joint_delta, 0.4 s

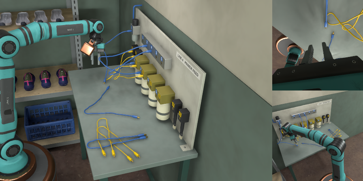R joints -23 6 93 -10 91 138, 643 210 148, -9 -22 -97, 91 -41 1, 28. Camera 278 -1407 983, 31 79 -53, 93 -35 2

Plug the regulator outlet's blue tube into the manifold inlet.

R518544528520427546500
